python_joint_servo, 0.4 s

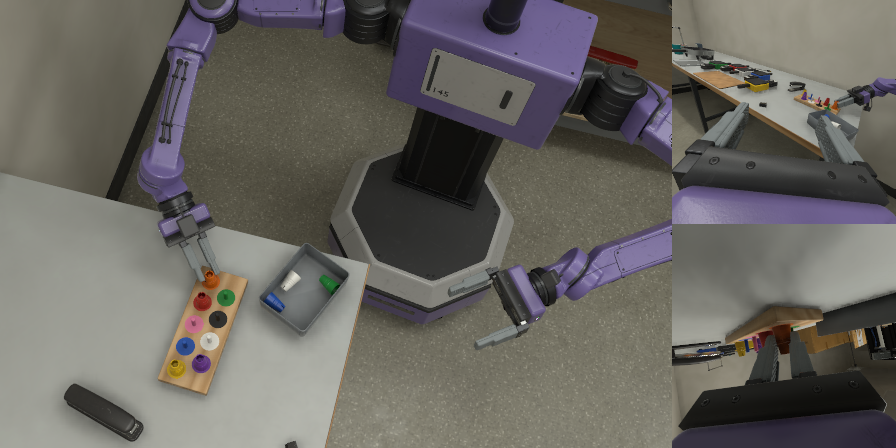R joints 88 76 75 87 -14 -44 -66, 602 -352 48, 56 67 -49, -76 65 3, 20. L joints 106 71 60 124 113 -14 -22, 550 125 176, 68 -73 -7, -73 -68 -5, 94. Torso joints 645. Camera 1102 -16 1530, -42 -9 -90, -35 93 7
right.servo_j([1.538, 1.331, 1.305, 1.518, -0.252, -0.772, -1.159])
right.gripper.move(0.020)
left.servo_j([1.853, 1.247, 1.050, 2.165, 1.971, -0.236, -0.384])
left.gripper.move(0.094)
torso.move(0.645)

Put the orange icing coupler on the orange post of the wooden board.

right.gripper.move(0.035)
